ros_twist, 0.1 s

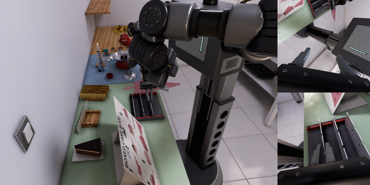R 224 -213 67, 24 66 -71, 94 -34 0, 13. L 376 201 507, -61 -35 -71, -61 -35 70, 80. Base. Camera 714 663 851, -34 -73 -59, -90 44 -3

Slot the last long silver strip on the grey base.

right_twist: {linear: {x: 0.089, y: -0.035, z: 0.159}, angular: {x: 0.00, y: 0.00, z: 0.00}}
right_gripper: {position: 0.013}
left_twist: {linear: {x: 0.000, y: 0.000, z: 0.000}, angular: {x: 0.00, y: 0.00, z: 0.00}}
left_gripper: {position: 0.080}
cmd_vel: {linear: {x: 0.000, y: 0.000}, angular: {z: 0.00}}
